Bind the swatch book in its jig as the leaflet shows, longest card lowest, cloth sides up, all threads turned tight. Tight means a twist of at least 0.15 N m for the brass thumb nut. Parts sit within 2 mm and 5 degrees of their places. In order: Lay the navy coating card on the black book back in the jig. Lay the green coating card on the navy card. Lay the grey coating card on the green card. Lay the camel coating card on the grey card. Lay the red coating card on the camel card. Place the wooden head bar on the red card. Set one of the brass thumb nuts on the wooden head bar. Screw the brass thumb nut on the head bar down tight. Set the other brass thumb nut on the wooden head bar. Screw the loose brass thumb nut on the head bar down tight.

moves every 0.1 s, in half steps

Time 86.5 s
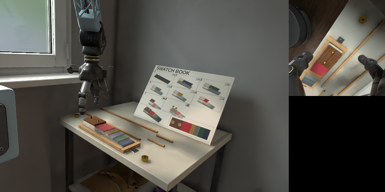C514 R448562453500600499508501600113t500428676i530625657m500564678r470625657e445402381

R467500532500436500500t500508500m500488500
R467504532500436500500t500508500m500488500
R467506532502436501500t500509500m500488500
R467508532501436503500t500509500m500488500
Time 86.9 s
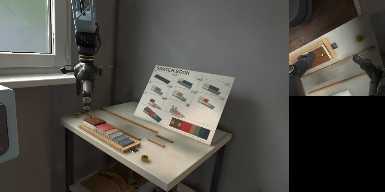C514 R442563459500600499463501593090t500436676i530625657m500550678r470625657e447406384

R467510532501436503500t500509500m500488500
R469512530502436501500t500509500m500488500
R470514529502436501500t500509500m500488500
R470518529502436501500t500509500m500488500
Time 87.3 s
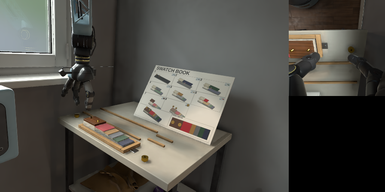C514 R435566465500600499426500567067t500446676i530625657m500536678r470625657e451411388

R471520530502438501500t500510500m500488500
R472522528502438501500t500511500m500488500
R473520526502440501500t500512500m500488500
R477522524502446501500t500512500m500495500
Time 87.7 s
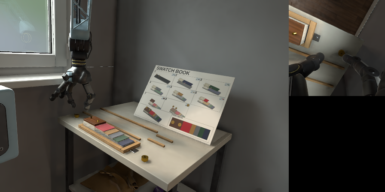C514 R430570471500600500405500530042t500458676i530625657m500522678r470625657e454419392

R480522518500460500500t500512500m500495500
R487522511500480500500t500512500m500497500
R492520507t500513500
Rt500513500
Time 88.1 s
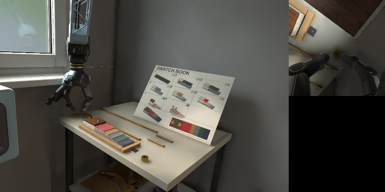C514 R428574473500600499401500517025t500471676i530625657m500519678r470625657e454424395

Rt500502499m500496499r500499501
Rt500506498i500497503m500489496r500495504
Rt500502500i500499500m500501500r500499500
Rt500503500m500499500
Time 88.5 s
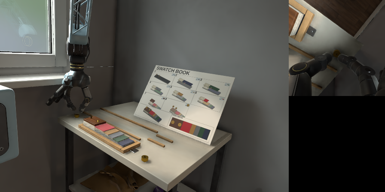C514 R428574473500600499401500517014t500477675i530623659m500514676r470622659e454424396

R500502500t500508498i500498502m500492497r500498502
R499506502t500501500i500502498m500503501r500502499
R501508503t500501501
R500508504
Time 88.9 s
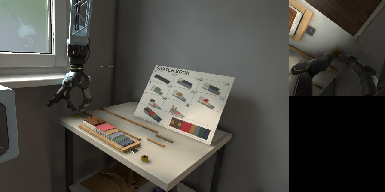C514 R428575474500600499401500517014t500479675i530621660m500516677r470624657e454425396

R501508503503500499500t500500501r500501499
R499510502i500503497
R499510502i500503497
R501508503i500503497
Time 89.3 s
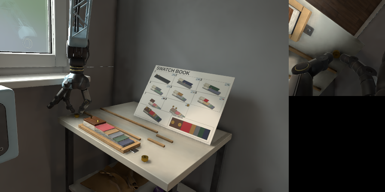C514 R427577474500600500401500517015t500479676i530618662m500518678r470625657e453426397

R502508501i500503497
R501508498i500503497
R501506498i500503497
Ri500504496
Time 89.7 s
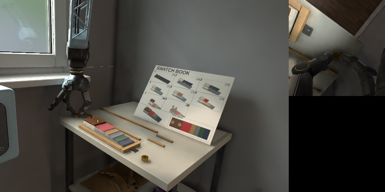C514 R427579474500600500401500517015t500479676i530616665m500518678r470625657e453427397

hold
Ri500506495
R500500500
Rt500503500i500509492m500498500
Rt500505500m500496500
Rt500505500
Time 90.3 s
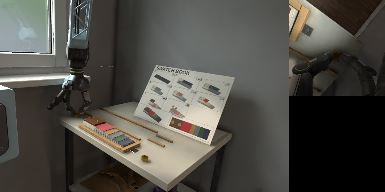C514 R427579474500600501401500517012t500481676i530619662m500517678r470625657e453427397

Rt500505500m500496500
Rt500505500m500496500
Rt500505500m500495500
Rt500506500m500495500
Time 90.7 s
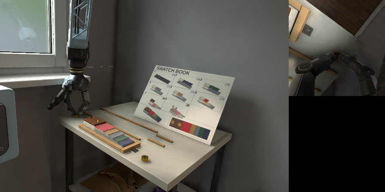C514 R427579474500600501401500517005t500486676i530620661m500513678r470625657e453427397

Rm500494500
Rt500502499m500496499
Rt500508496i500502498m500486494r500496504
Rt500515492i500499501m500476487r500493506
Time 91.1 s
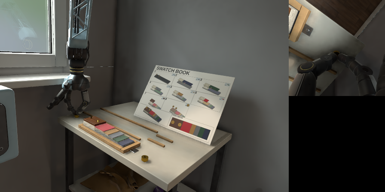C514 R427578474500600501401500517000t500489676i530620661m500511679r470624657e453427397

Rt500519491i500495504m500471484r500493506
Ri500493505r500492506
Ri500493505r500492506
Ri500493505r500492506
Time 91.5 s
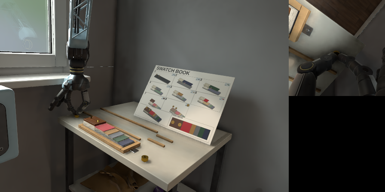C514 R427578474500600501401500517000t500489676i530613667m500511679r470615665e453427397

Ri500492505r500492505
Rr500492505
Ri500495503r500492505
R503490499500496500500i500495503r500492505
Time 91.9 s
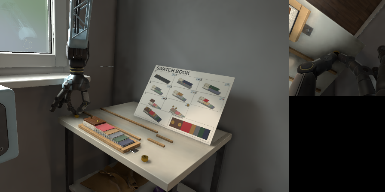C514 R427578474500600501401500517000t500489676i530605672m500511679r470606671e453427397

R504476498500492500500
R508460491500474500500
R514456480500450500500
R526458467500428500500
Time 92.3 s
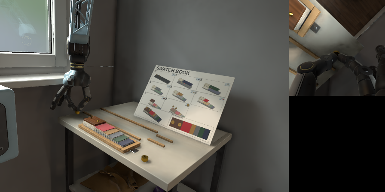C514 R429572473500600501400500499000t500489676i530601674m500511679r470600675e457423394

R538464455500416500500
R544470445500410500500
R546476441500410500500
R549478440497410501500
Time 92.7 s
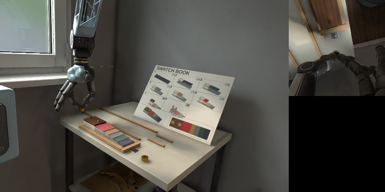C514 R436566464500600501414501449000t500489676i530601674m500511679r470600675e470417385

R548480442497410501500
R544482449500418500500
R536484454500430500500
R528490463500446500500
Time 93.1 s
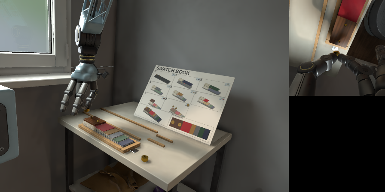C514 R446562452500600501463501407000t500489676i530601674m500511679r470600675e484414376

R520496474498462499500
R511498485497480501500
hold
R503500499500500500500
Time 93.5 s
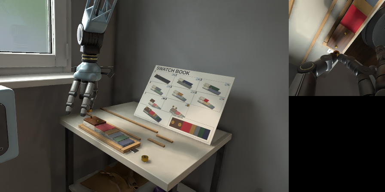C514 R448561448500600500480500402000t500489676i530601674m500511679r470600675e488414373

hold
hold
R500500500
R504502500
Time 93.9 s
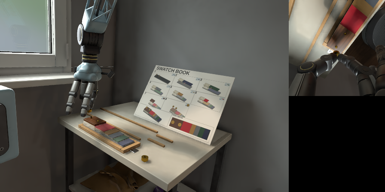C514 R449562448500600500480500402000t500489676i530601674m500511679r470600675e488414373

R505506499
R508508498
R508508498
R510506499
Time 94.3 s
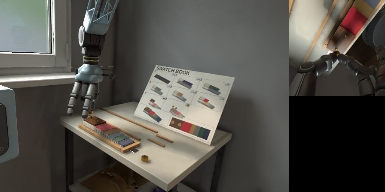C514 R450563448500600500480500402000t500489676i530601674m500511679r470600675e488415373

R508506498
R508506498
R506508497
R505508499
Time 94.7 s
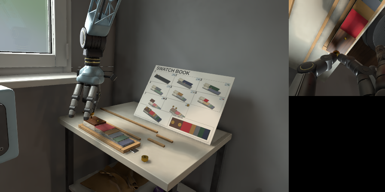C514 R452565448500600500480500402000t500489676i530601674m500511679r470600675e489415374

R503508499
R500508500
R500508500
R500508500
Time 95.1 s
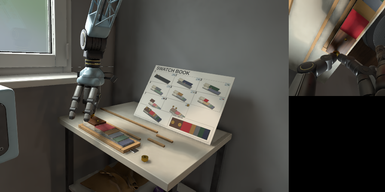C514 R452566448500600500480500402000t500489676i530601674m500511679r470600675e489416374

R500500500
hold
hold
hold
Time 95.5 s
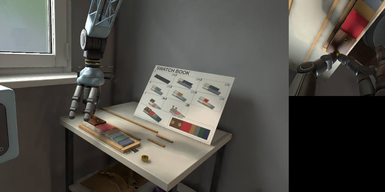C514 R452566448500600500480500402000t500489676i530601674m500511679r470600675e489416374

hold
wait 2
R500498500
R499498502499500502500
R497498501
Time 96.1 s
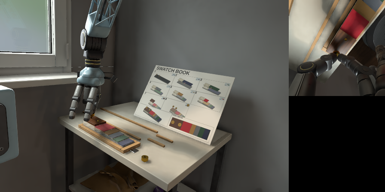C514 R452566448500600500480500402000t500489676i530601674m500511679r470600675e489416374

R497500501
R498504499
R500508500
R501510498
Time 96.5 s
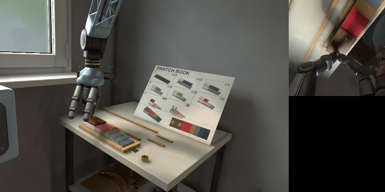C514 R451566448499600500480500402000t500489676i530601674m500511679r470600675e490417374

R500506500
R498504499t500517491i500499500
R500500500m500475486
Ri500499500
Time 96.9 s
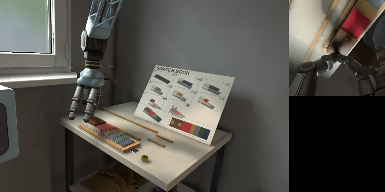C514 R452567448500600500480500402000t500491675i530600674m500508677r470600675e490417375

R499500497i500497501
Ri500496501
Ri500496502
Ri500497501
Rt500519490m500471483
Rt500521489m500469482
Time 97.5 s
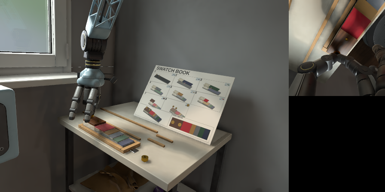C514 R452567448500600500480500402000t500491675i530594676m500507677r470600675e490417375

Rm500469481
R499502497501502498500
hold
R498500496
R499500497497512501500
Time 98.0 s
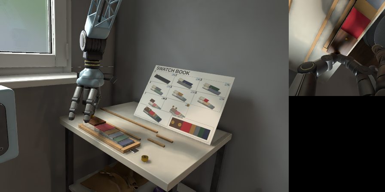C514 R451567448500600501479501402000t500491675i530594676m500507677r470600675e489416375

R499502497497548501500
R499502497498582499500
R498502496500600500500
R498502496500606500500
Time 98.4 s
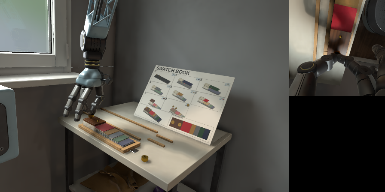C514 R451567448500600500438500422000t500491675i530594676m500507677r470600675e482413376

R499502497498608499500
R499502497498610499500
R498502499498610499500
R498502499500612500500
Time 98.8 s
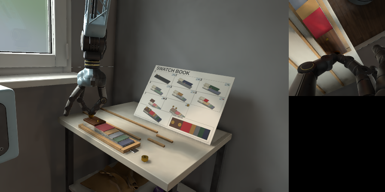C514 R451567448500600500401500486000t500491675i530594676m500507677r470600675e471408378

R498502499500614500500
R498502499500616500500
R498502499500616500500
R498502499498618499500
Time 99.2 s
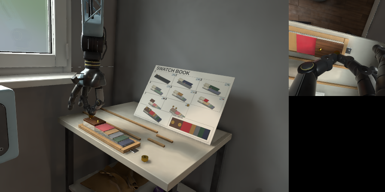C514 R451567448500600500420500560000t500491675i530594676m500507677r470600675e459405380

R498502499498620499500
R500502500500620500500
R500502500500620500500
R502502501500622500500
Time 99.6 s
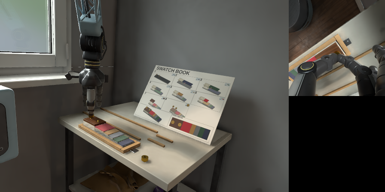C514 R451567448500600500490500600000t500491675i530594676m500507677r470600675e448403382

R502502501501622498500t500521488m500468481
R503502499499622497500
R501502498498622499500
R503502499500622500500
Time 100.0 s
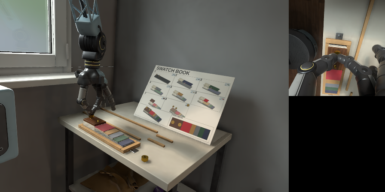C514 R451567448500600500568500573000t500491675i530594676m500507677r470600675e435404384

R501502498501620498500t500521489
R501502498499620497500
R500504500499618497500
R501504498500616500500
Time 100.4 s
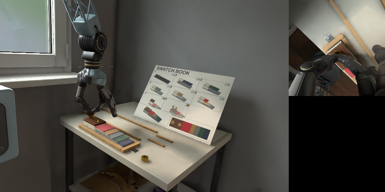C514 R451567448500600500600500499000t500491675i530594676m500507677r470600675e423405385

R502502497500616500500
R502504497500616500500
R501504498499614497500
R501504498499612497500
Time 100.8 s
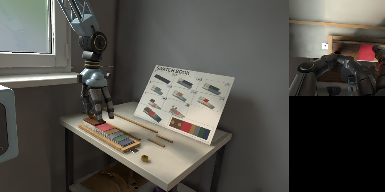C514 R451567448499600500570501428000t500491675i530594676m500507677r470600675e411408387

R501504498499610497500
R502504497498608499500
R502504497498598499500
R502504497498562499500
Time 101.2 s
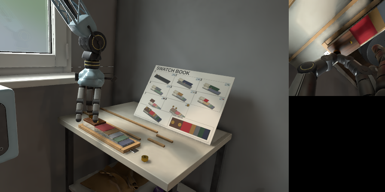C514 R451567449500600500504500400000t500491675i530594676m500507677r470600675e400413388

hold
hold
R500500500500500500500
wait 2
R501500498
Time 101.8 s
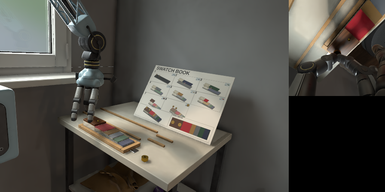C514 R451567449500600500493500400000t500491675i530594676m500507677r470600675e398414388

hold
Rt500519490i500502499m500471483r500501499
R503502495t500508495i500513494m500485492r500510493
R503502495500480500500t500495499i500525485m500503499r500519487
R503502495500442500500t500489501m500512502r500518488
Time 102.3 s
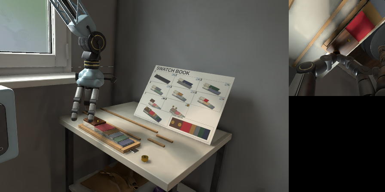C514 R451567448500600500502500400000t500488675i530611668m500508676r470612667e399414388

R502502497500410500500t500490501i500518487m500512502r500517487
R503500499500396500500i500510492r500510492
R502500501499392502500i500506495m500509503
R501500503499392502500t500499500m500503501
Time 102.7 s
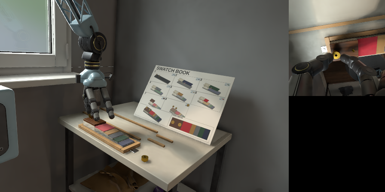C514 R451568448500600500560500420015t500480676i530624658m500518678r470624657e409409387

R500498500500390500500m500500501
R500498500500390500500m500499500
R500498500500388500500
R502500501499388502500t500501500m500499499
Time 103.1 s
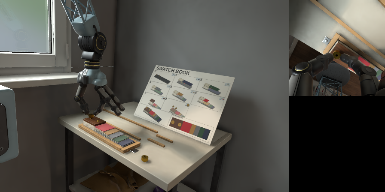C514 R451567448501600500600499495016t500480676i530624657m500519679r470625657e421406386

R500500500499384502500m500498499
R499498502501382503500
R500498500501380503500t500501500
R501500498499382502500
